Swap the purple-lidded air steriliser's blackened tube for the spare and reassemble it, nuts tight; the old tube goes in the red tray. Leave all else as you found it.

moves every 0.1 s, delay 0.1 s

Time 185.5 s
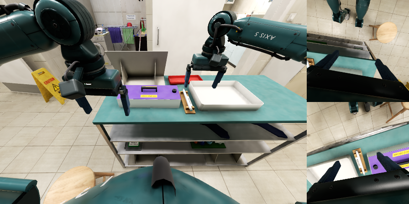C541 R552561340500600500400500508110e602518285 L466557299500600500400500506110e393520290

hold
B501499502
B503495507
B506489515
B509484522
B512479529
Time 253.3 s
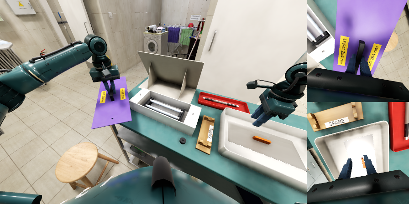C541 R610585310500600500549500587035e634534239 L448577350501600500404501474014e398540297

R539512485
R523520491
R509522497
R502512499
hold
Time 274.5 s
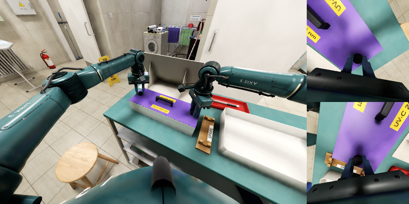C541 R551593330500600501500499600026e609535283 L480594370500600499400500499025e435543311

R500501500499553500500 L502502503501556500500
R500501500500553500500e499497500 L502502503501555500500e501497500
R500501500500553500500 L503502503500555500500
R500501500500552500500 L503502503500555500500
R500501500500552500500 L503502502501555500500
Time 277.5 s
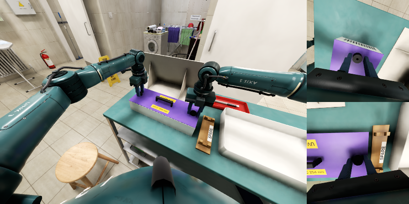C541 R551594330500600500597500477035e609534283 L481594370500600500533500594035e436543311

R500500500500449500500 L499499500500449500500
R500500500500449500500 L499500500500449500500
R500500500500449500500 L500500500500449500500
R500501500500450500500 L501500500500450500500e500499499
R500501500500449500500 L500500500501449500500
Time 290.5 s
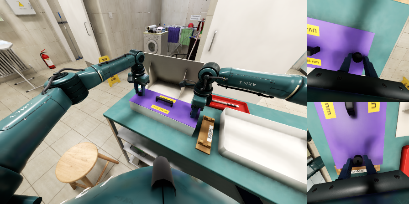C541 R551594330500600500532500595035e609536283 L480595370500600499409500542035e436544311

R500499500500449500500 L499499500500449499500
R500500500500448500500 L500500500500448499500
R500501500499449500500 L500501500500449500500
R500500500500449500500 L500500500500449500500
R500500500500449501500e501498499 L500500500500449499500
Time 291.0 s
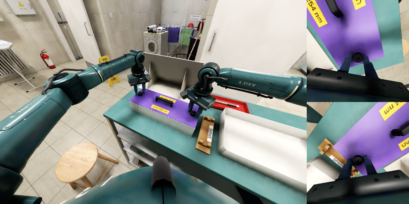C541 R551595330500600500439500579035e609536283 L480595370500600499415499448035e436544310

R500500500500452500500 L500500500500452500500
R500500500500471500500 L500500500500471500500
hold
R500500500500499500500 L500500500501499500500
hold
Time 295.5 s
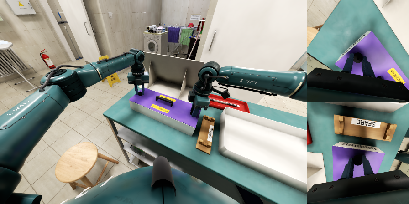C541 R551594330500600501484501401025e609533283 L480594370500600499600500509025e435541311

L500500501501510500500
L500500501501512500500
L500500501501512500500
hold
hold
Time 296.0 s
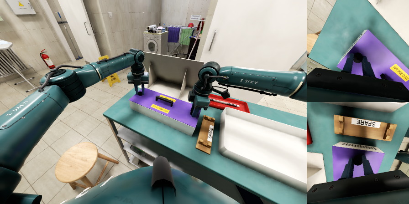C541 R551594330500600501484501401025e609533283 L480594370500600499600500495025e435541311

L500500501500503500500
hold
hold
R500500500500500500500
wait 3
R500500500500500500510 L500500501501502500510
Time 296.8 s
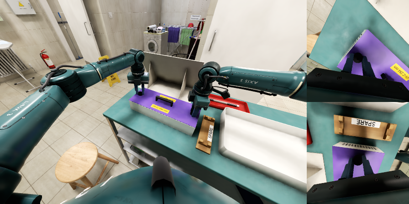C541 R551594330500600501484501401025e609533283 L480594370500600499600500494025e435541311

hold
hold
hold
R500499500 L500499500
R500487500500501500500 L500488500
R500471500499500500500 L500472500500499500500
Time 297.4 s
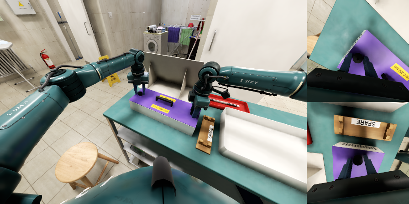C541 R551594330500600501484501401035e609532283 L480594370500600500600500492035e435541311

R500458499500492500500 L499458499500491500500
R499452498500483500500 L498451498500483500500
R493455488500479500500 L493455488500479500500
R486463477500478500500 L487464476499478500500e473483494
R484477472500477499500 L483478471499477500500
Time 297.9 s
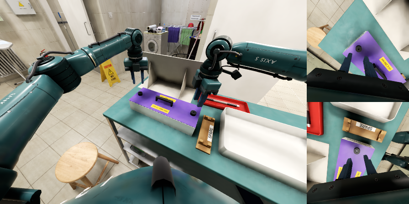C541 R550574329500600500500500400035e608524282 L480574369500600500600500510035e433532310

R485492473499478499500 L484492472500478500500
R491500484499486500500 L491500483499486500500
R497501494 L497501494499495500500
hold
hold
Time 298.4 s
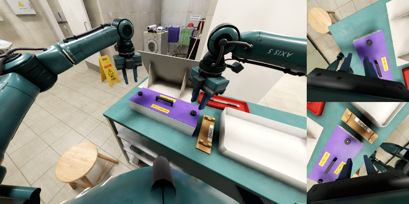C541 R543566317500600500534500406035e608521281 L473566357500600500590500543035e420530307

hold
hold
L500501500
hold
hold
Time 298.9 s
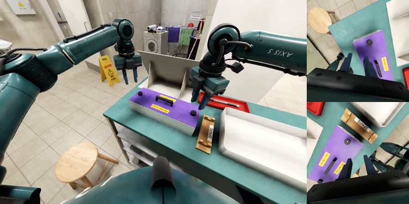C541 R543566317500600500534500406035e608521281 L473566357500600500590500543035e420530307

hold
hold
hold
hold
hold
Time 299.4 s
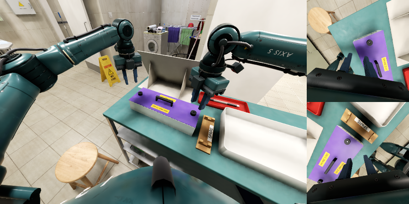C541 R543566317500600500534500406035e608521281 L473566357500600500590500543035e420530307

done
